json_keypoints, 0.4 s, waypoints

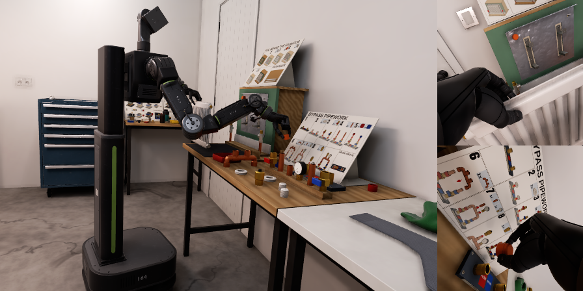R 512 -571 938, 6 -55 -83, 94 -24 23, 8, tips 14 26 104, 14 55 105, 6 38 52, -9 36 47, -18 35 43. L 474 196 1042, 13 -44 -89, -95 20 -24, 18, tips 12 -24 105, 17 -54 105, 3 -53 105, -11 -52 102, -24 -53 92. Base. Camera -428 -1475 1078, 54 83 -16, 84 -54 7
{"right": {"points": [504.6, -505.0, 1038.1, 499.0, -567.7, 934.9, 525.7, -574.5, 941.5], "thumb": [14.2, 25.8, 104.4], "index": [13.8, 55.1, 104.7], "middle": [5.7, 38.2, 52.4], "ring": [-8.6, 35.7, 46.8], "little": [-18.3, 35.4, 42.7]}, "left": {"points": [459.0, 249.7, 1148.6, 456.7, 200.2, 1037.7, 492.3, 192.6, 1046.7], "thumb": [12.1, -23.7, 104.6], "index": [16.7, -54.5, 105.0], "middle": [2.9, -53.4, 104.8], "ring": [-11.1, -52.3, 102.4], "little": [-23.9, -52.6, 91.7]}, "base": [0.0, 0.0, 0.000]}

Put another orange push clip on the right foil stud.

{"right": {"points": [488.8, -366.0, 1054.5, 535.4, -451.3, 983.4, 551.9, -449.3, 994.6], "thumb": [15.2, 41.8, 99.3], "index": [15.6, 39.5, 99.3], "middle": [5.8, 38.3, 52.3], "ring": [-8.7, 35.9, 46.6], "little": [-18.0, 35.4, 42.6]}, "left": {"points": [457.9, 248.7, 1150.6, 463.2, 197.6, 1041.5, 484.5, 193.1, 1047.0], "thumb": [16.6, -44.8, 97.6], "index": [16.9, -45.4, 102.0], "middle": [3.3, -48.4, 102.9], "ring": [-10.6, -49.0, 101.6], "little": [-23.2, -51.4, 91.1]}}
